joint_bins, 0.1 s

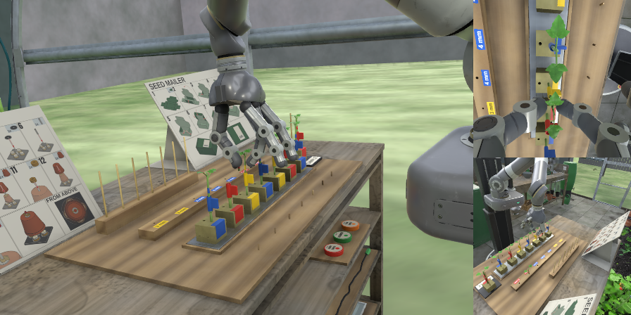R joints -47 50 -71 107 27 85 102, 551 -21 136, -10 5 -99, -98 -18 9, 11, tips 0 -19 176, 30 96 176, 0 15 178, -30 97 175. Torso joints 813. Camera -17 679 381, 62 -74 -26, -78 -62 -8

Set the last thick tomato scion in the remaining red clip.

127 126 126 127 124 130 129 24 128 128 128 128 127 129 128 128 128 128 128 128 128
